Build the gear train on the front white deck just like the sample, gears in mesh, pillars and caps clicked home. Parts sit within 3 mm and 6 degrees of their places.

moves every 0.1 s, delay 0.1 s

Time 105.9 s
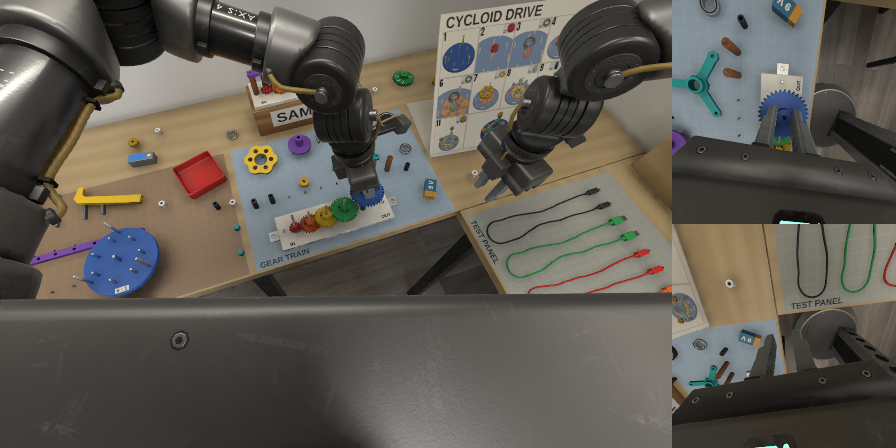C565 R575630328500600500542500409024e625529313 L518634331526597504518499402020e443544332

L498502500
L497504500
L497505500
L499504500
L500504500
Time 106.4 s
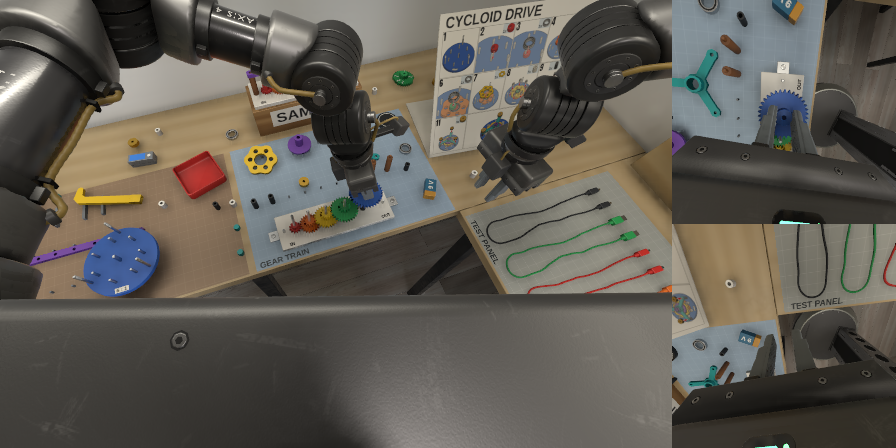C565 R575630328500600500542500409024e625529313 L517635331526597504518499402020e443545332

L500505499
L500508499
L500512499
L500514499
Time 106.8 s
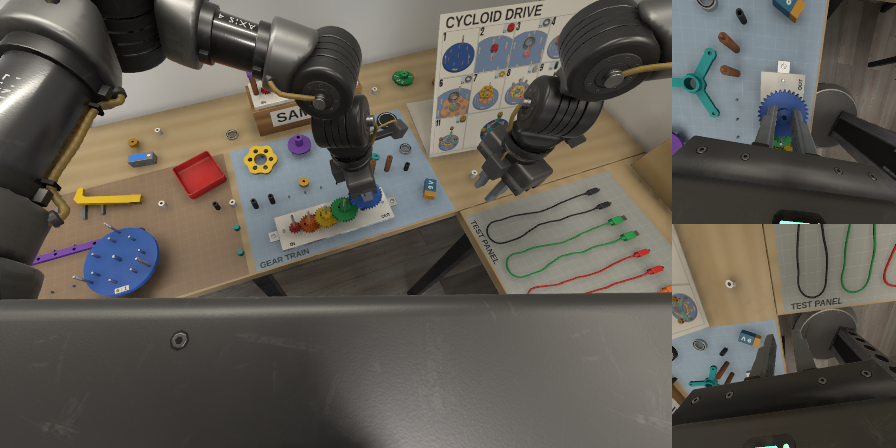C565 R575630328500600500542500409024e625529313 L517638331525597504518500402020e443547332

L500514499
L500512499
L500510499
L500507499e500501500
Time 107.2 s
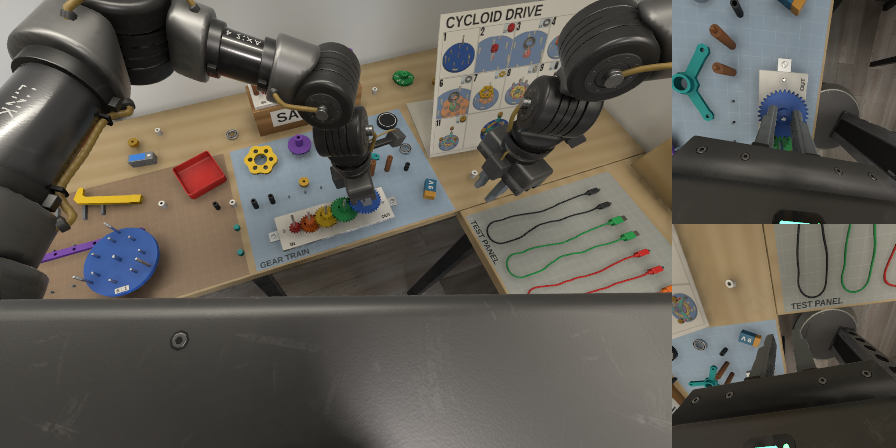C565 R575630328500600500542500409024e625529313 L517642331525597504518500402020e443550332

L500505499
L500503499
hold
hold
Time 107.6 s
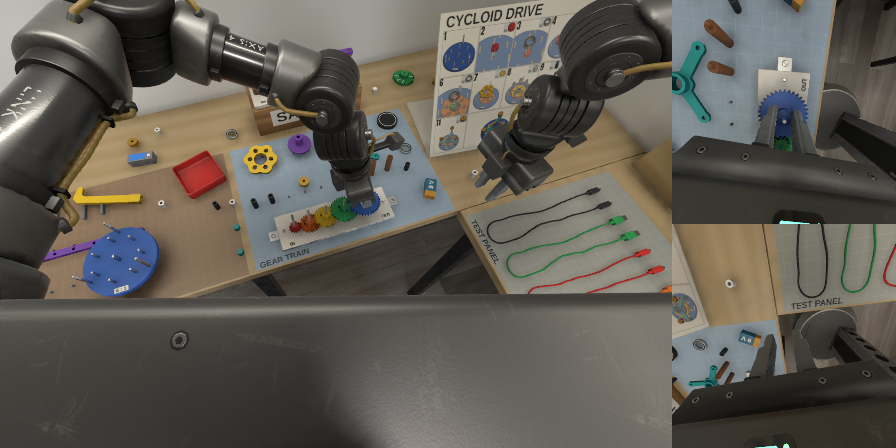C565 R575630328500600500542500409024e625529313 L517644331526597505518500402020e444551332

L500501499500501500510
hold
hold
hold
L500500500
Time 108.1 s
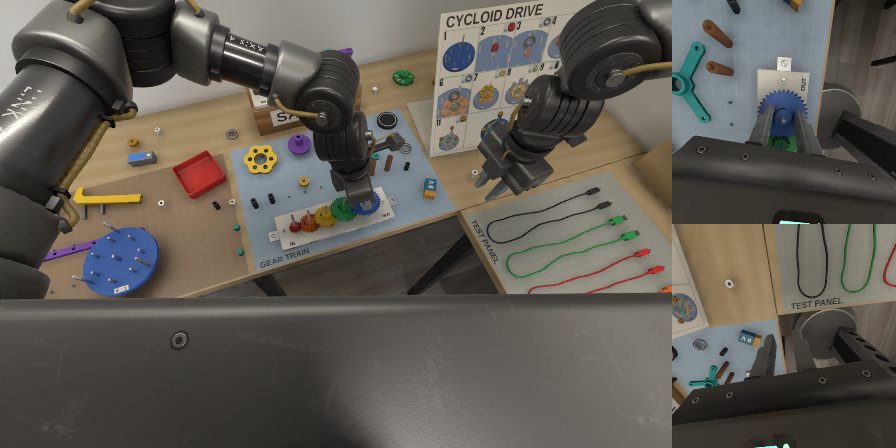C565 R575630328500600500542500409024e625529313 L517644331526597505517500401030e444551332

L500492500
L498483500
L492469501500499500500
L482464501499499501500
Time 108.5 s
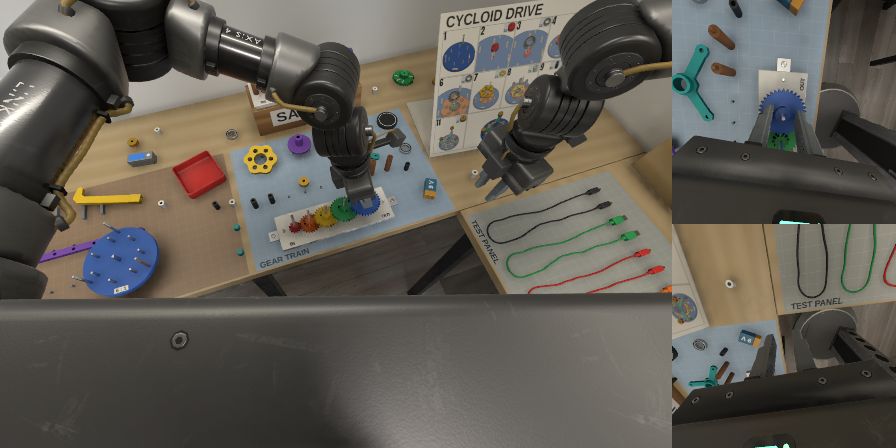C565 R575630328500600500542500409024e625529313 L516640331526597504517500401030e443549332

L465471502499498503500
L449487502499497505500e464482499
L438498502498496507500e457487498
L436500502498496507500e457489496
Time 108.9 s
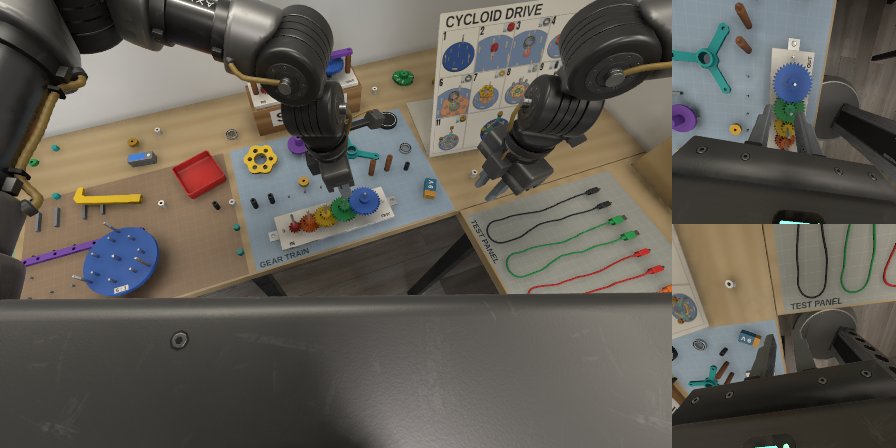C565 R575630328500600500542500409024e625529313 L502631331521598504520500402030e433540332

L437500502498496508500e457491495
L437500502498496508500e459492492
L437501502498496508500e460492491
L437503501498496508500e460494489
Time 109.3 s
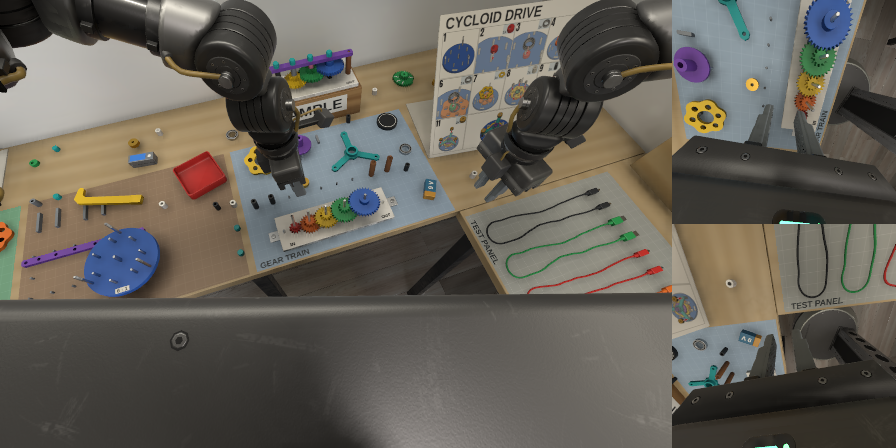C565 R575630328500600500542500409024e625529313 L479631332512599503526500403030e418537330

L442509502498496508500e468498491
L448521501498495508500
L463528501498497506500
L478532500
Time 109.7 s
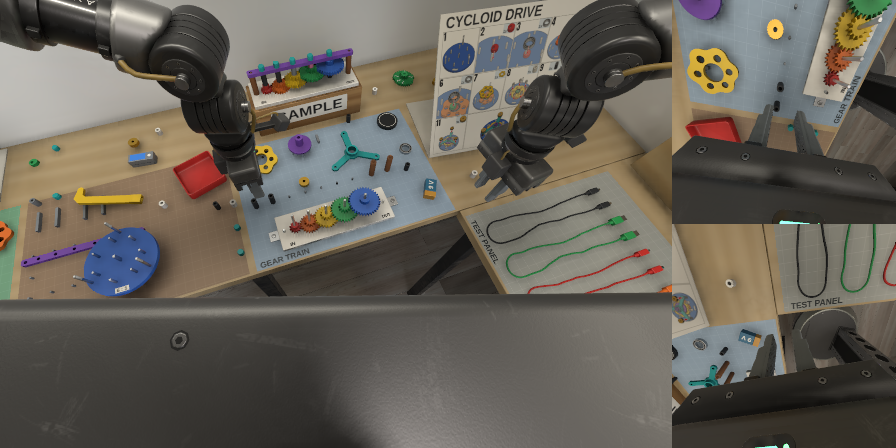C565 R575630328500600500542500409024e625529313 L458637332502600501531500405030e405537326

L491525500
L497516501
L499508500
L500505500
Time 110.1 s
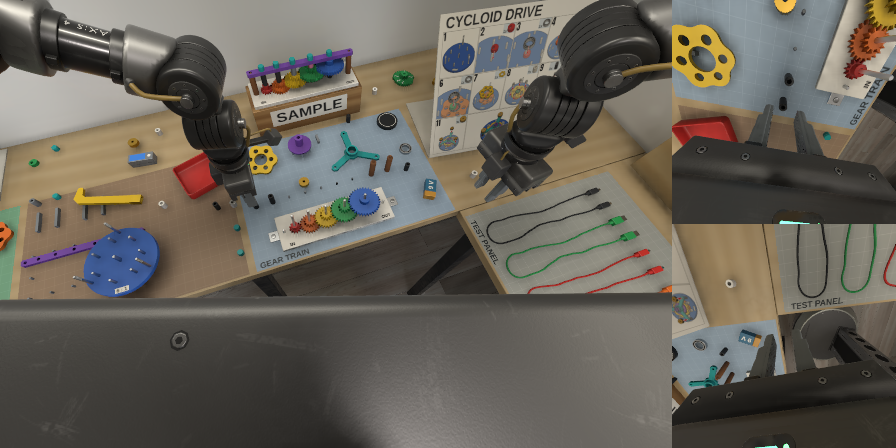C565 R575630328500600500542500409024e625529313 L454646332501600500531499405030e402544326

hold
L500501500500499500500
hold
hold
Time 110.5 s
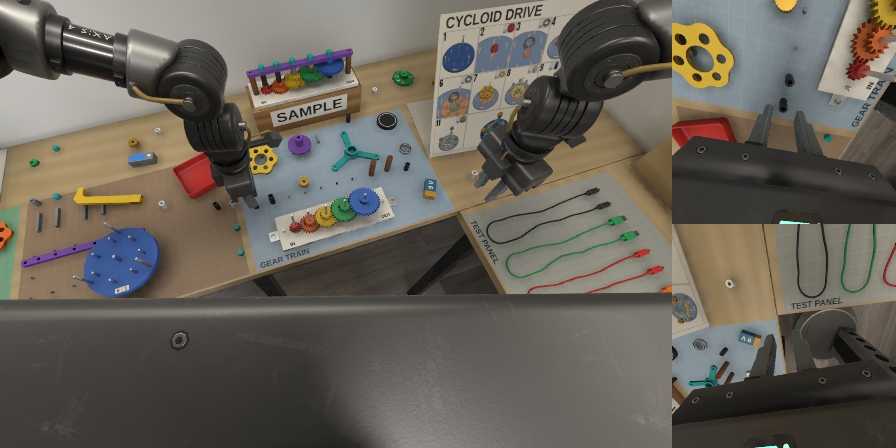C565 R575630328500600500542500409024e625529313 L454646332500600500532499405030e402545326

hold
L500508500500500500494
L500516501500500501500
L500520500
L500516501
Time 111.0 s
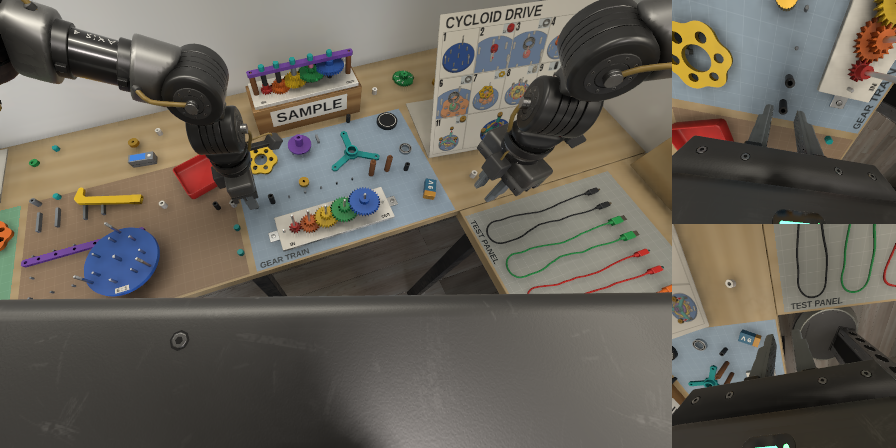C565 R575630328500600500542500409024e625529313 L454649333500600500532499405029e403547326

L500510500
L500505500
L500502499
hold
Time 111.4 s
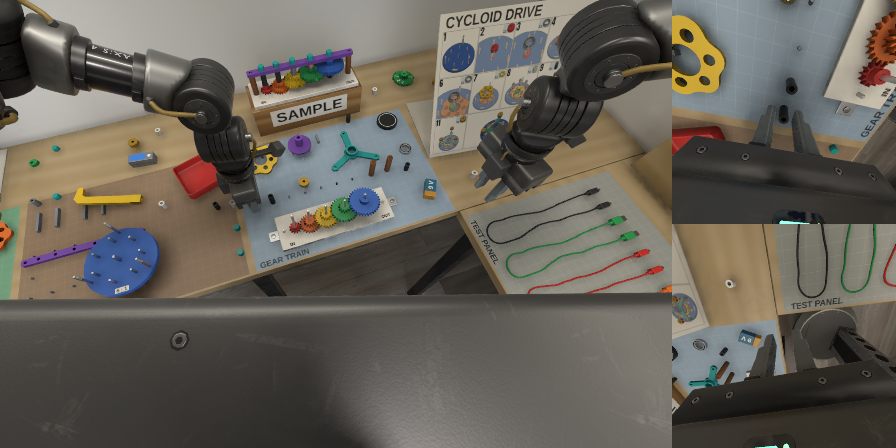C565 R575630328500600500542500409024e625529313 L454654333500600500532500405024e404551327

hold
hold
R500500500500499500503 L500500500500500500476
hold
hold
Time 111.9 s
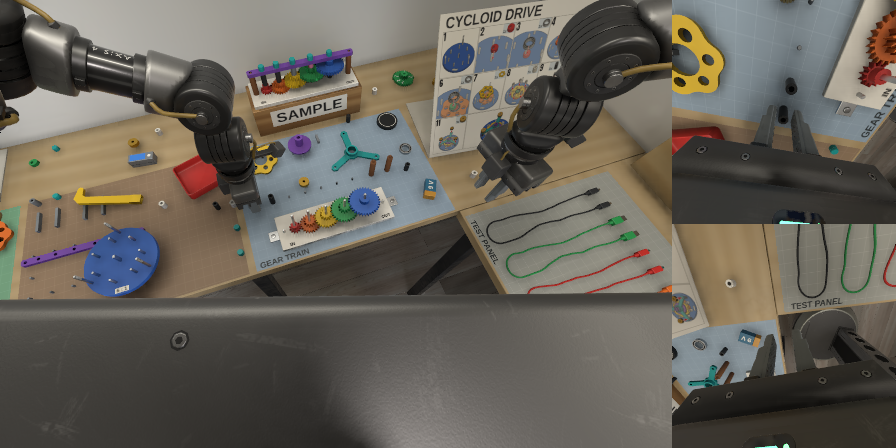C565 R575630328500600500543500410024e625529313 L454654333500600500532500405015e404551326

hold
R496500503 L500498500
R490500508500501500500 L500496500
R479500516 L500493500
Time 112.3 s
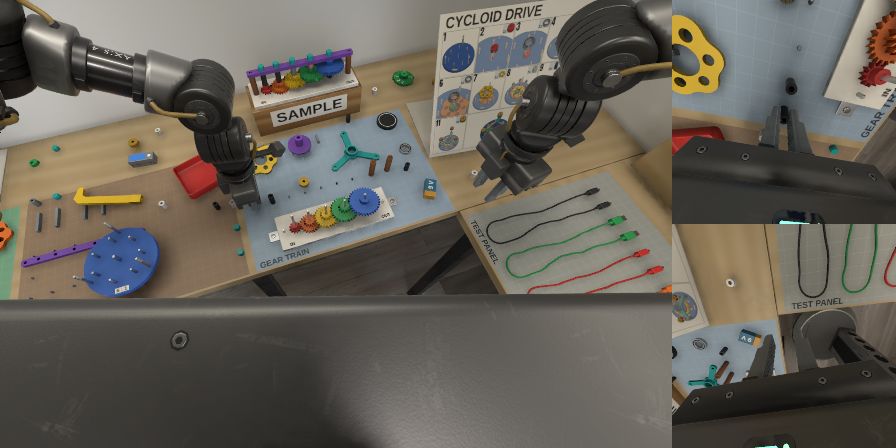C565 R574630328500600500543500410027e624529313 L454653333500600500532500405011e403551327

R468501524500502500500 L500491500
R459502530500503500500 L500485500e499485500
R454502534500504500500 L500475500
R452502536500504500500 L503462498
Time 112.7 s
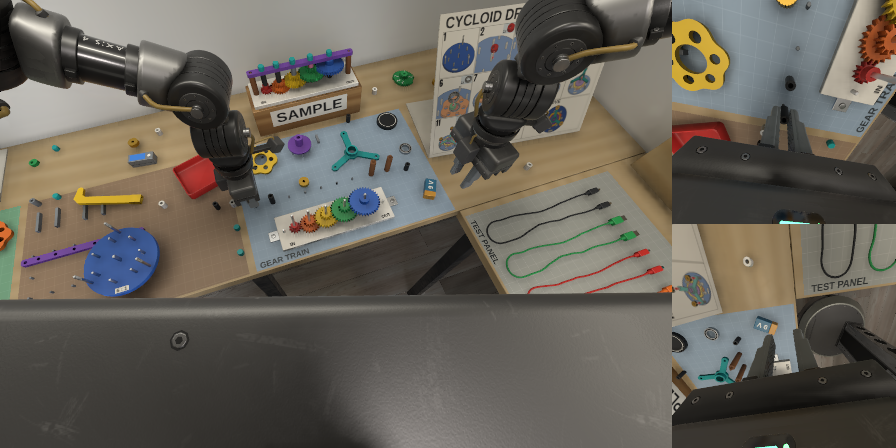C565 R560631339500600500539500408027e609530323 L454648333500600500532500405011e403545326

R452502536500504500500 L508452494
R452501536500503500500 L519452488
R453502535500503500500 L532461481500500500500e526470505
R459507531501503500500 L542475475e539480509
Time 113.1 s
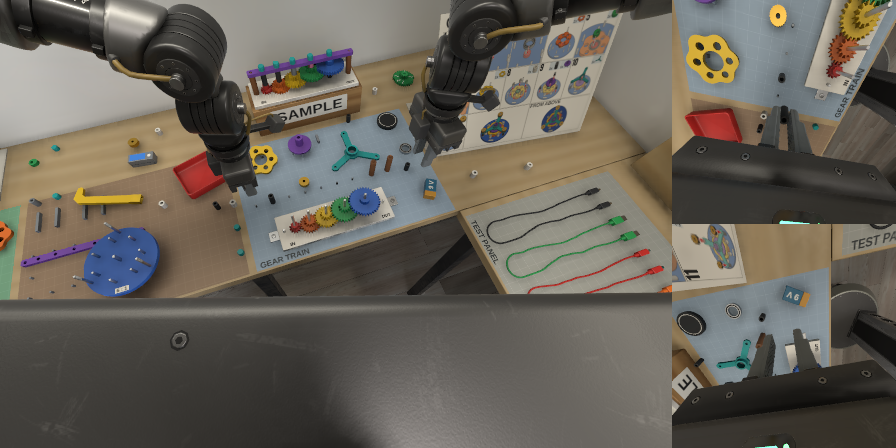C565 R544631351500600499536499407027e595532329 L458632330500600500532500405011e404536326

R470515523501503500500 L546488472500500500500e547490510
R482519514 L542499474
R492516507 L533508480
R498511503 L521512487
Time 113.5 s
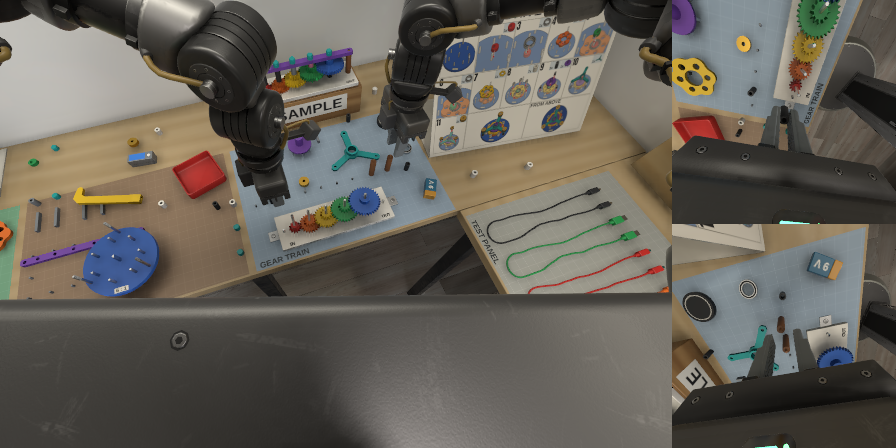C565 R532637359501600499533499405027e579537334 L475629320500600500532501405011e423532330

R499506501 L510513493
R499503500 L503510498
L500507499
R500501500
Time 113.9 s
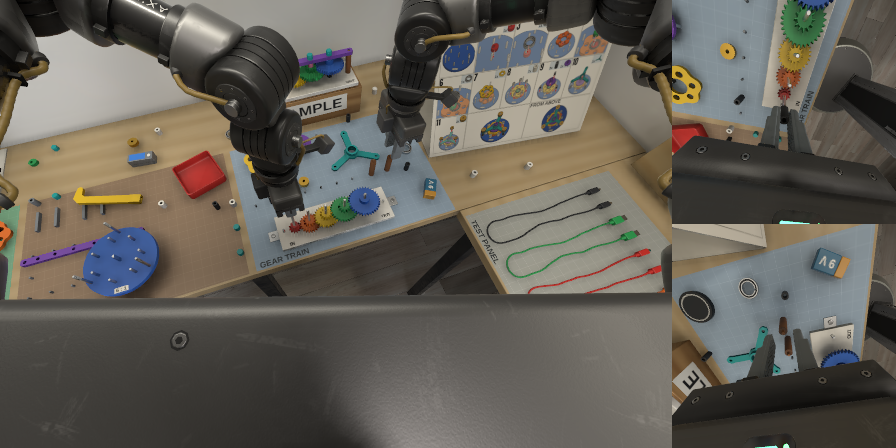C565 R532639359500600500533499406027e579538334 L478633318500600500532500405011e426535331

L500501500
hold
hold
hold
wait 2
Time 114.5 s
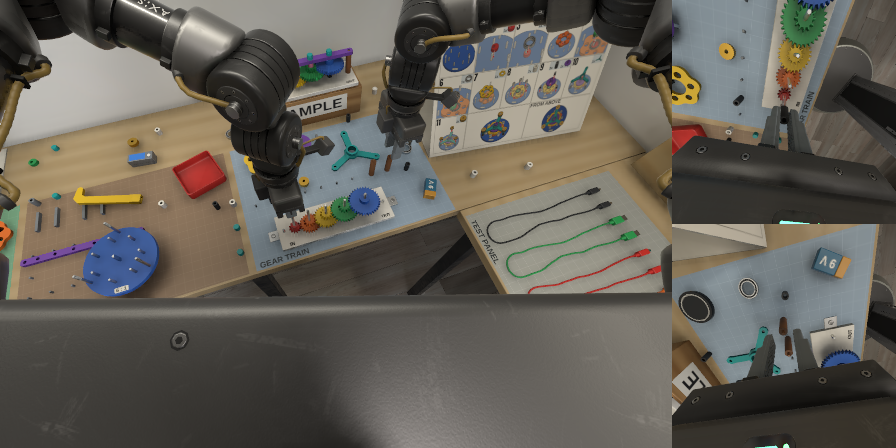C565 R532639359500600500533500406027e578539334 L478633318500600500532500405011e426536331

hold
L501502499
L501503499
L501504499
L500504500
L500505500
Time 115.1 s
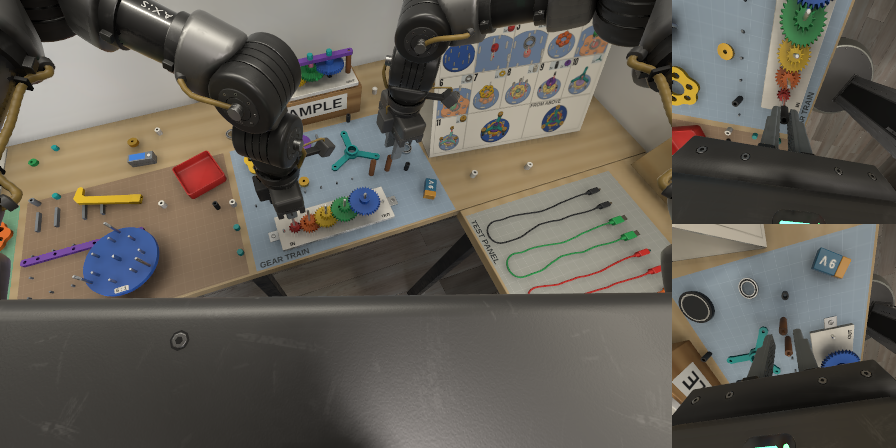C565 R532639359500600500533500406027e578539334 L478634318500600500532500405011e427537331

R500501500 L500505500
R500507500500501501500 L501508500
R500514500 L501511500
R500521501 L501517500
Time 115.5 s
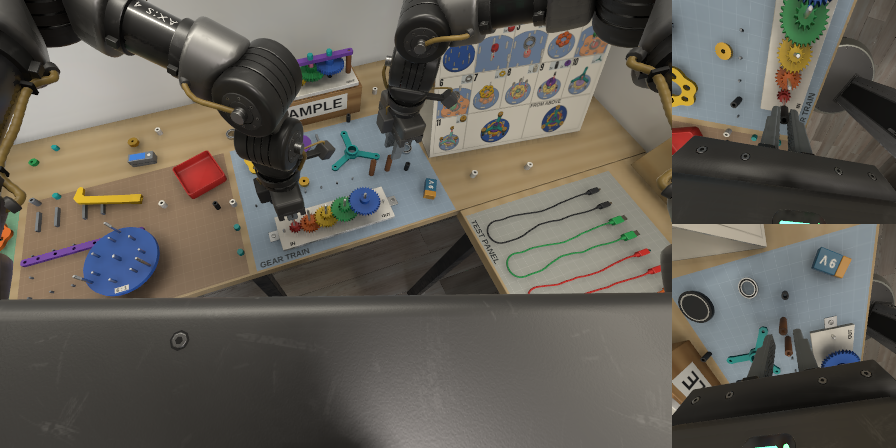C565 R532640359500600500533500405027e579539334 L478636318500600500532500405011e427538332

R500524501 L501522500
R500521500 L501521500
R500514500 L501517500
R500508500 L501510500
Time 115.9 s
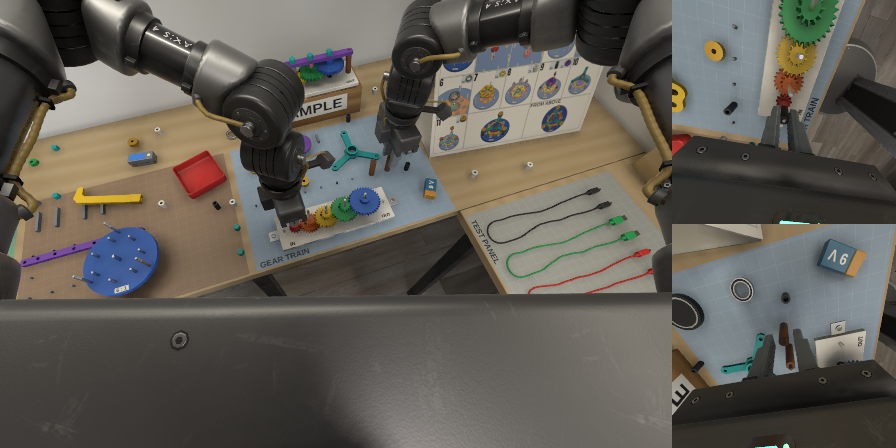C565 R532648360500600499532500405027e578545334 L478643318500600500532500405011e427545332

R500505500 L501506500
hold
L501501500
hold
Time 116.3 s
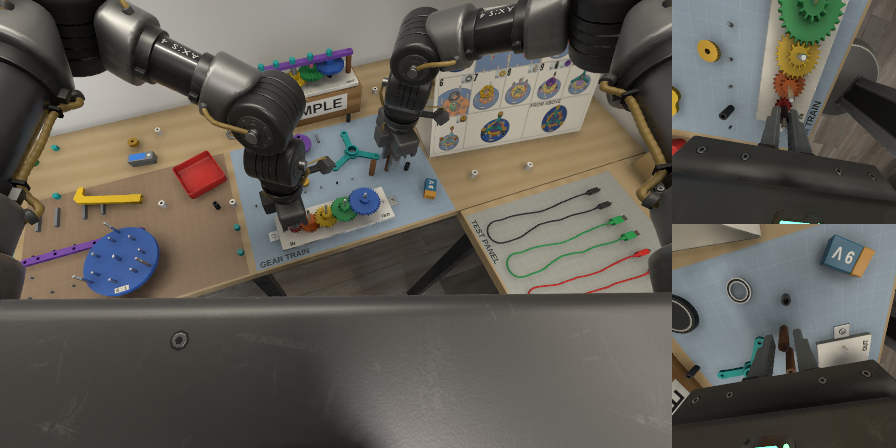C565 R532650360500600500532500405027e577547334 L478646318500600500532500405011e428547332

hold
R501500500500500500473 L501501500500500500513
hold
hold
hold
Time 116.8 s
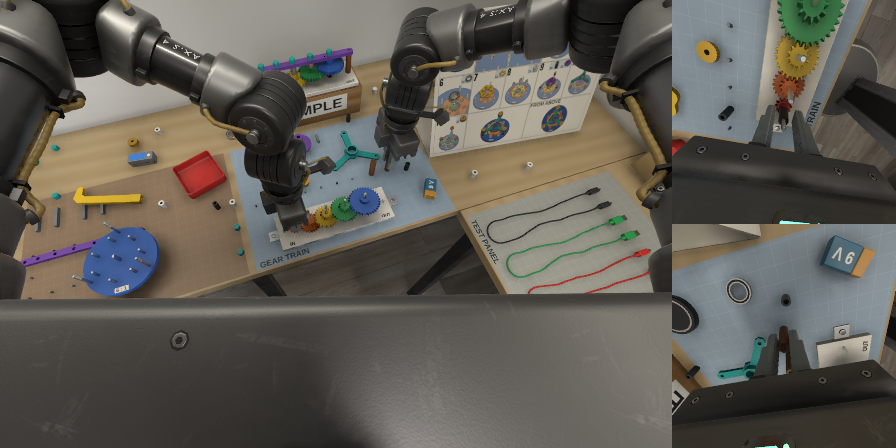C565 R532650360500600500532500405013e577547334 L478646318500600500532500405024e428548332

hold
hold
R500498499 L499495500
R500496500 L500486500e499486500
R500493500 L496473500e494474499
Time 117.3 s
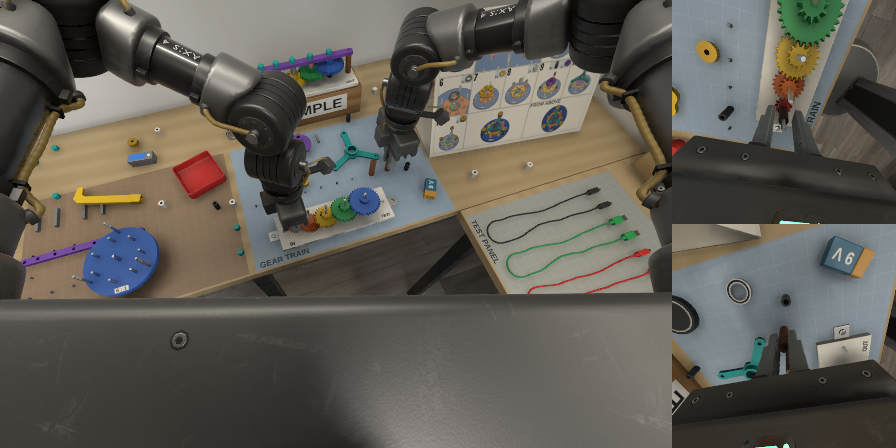C565 R532650359500600500532500405013e577546334 L478645318500600500532500405024e427546332

R500491500 L490461501e486464497
R500485499 L472462502500497500500e467466493
R499475500 L451475505500492500500e446478488
R499464497e504471498 L433492506500485500500e429492482
